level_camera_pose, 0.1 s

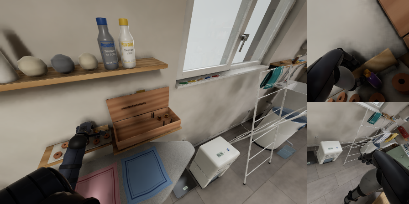R 584 139 -55, 0 100 0, 44 0 90, 96, tips 15 -12 123, 21 106 124, 4 106 125, -13 107 122, -28 104 102. L -408 545 456, -20 88 42, 38 47 -80, 18, tips 15 -30 124, 21 -63 126, 4 -63 125, -12 -63 122, -28 -66 109. Base. Head 26 34. Camera 1580, 0 56 83, 100 0 0
R646535236500600500544500590096t500500500i500500500m500500500r500500500l500500500 L398636364480588542538547420018t500500500i500500500m500500500r500500500l500500500 B500500500 E500500

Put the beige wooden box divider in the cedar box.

L398637364480588542537547420018t500500501
